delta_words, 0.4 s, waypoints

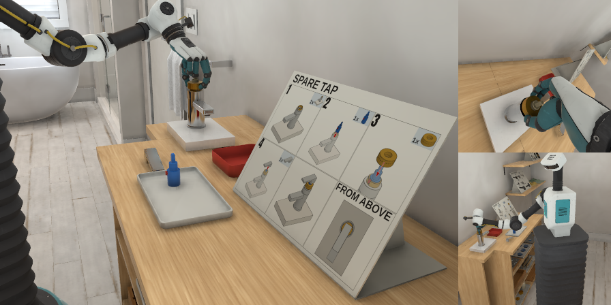R -101 272 1347, 0 100 0, 84 0 -55, 41, tips 16 19 124, 24 74 125, 6 75 125, -10 40 64, -21 40 58. Base. Camera 1286, 0 34 94, 100 0 0

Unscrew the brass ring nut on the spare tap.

R right 1 up 1 near 1 ccw 53 close 15t500519496i499491499m500489497r500500496l500501496 B500500500
